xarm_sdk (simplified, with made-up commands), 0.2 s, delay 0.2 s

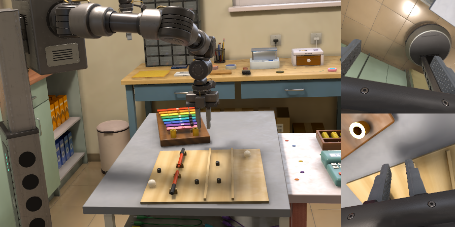R 463 -419 892, 1 0 -100, 73 -68 1, 24. L 498 308 1156, 0 0 -100, -34 -94 0, 110. Base. Camera -386 -1871 1413, 43 86 -27, 89 -46 -7
right.set_servo_cartesian([463.3, -419.0, 892.4, 179.6, -0.1, 46.9])
right.set_gripper_position(183)
left.set_servo_cartesian([497.7, 307.8, 1155.7, -180.0, 0.0, -19.8])
left.set_gripper_position(850)
base.move(0.0, 0.0, 0.0)

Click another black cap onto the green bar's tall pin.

right.set_servo_cartesian([433.7, -513.7, 883.8, 179.8, -0.2, 30.6])
left.set_servo_cartesian([497.7, 307.9, 1155.6, -179.9, 0.0, -19.8])
base.move(0.1, 0.0, 0.0)
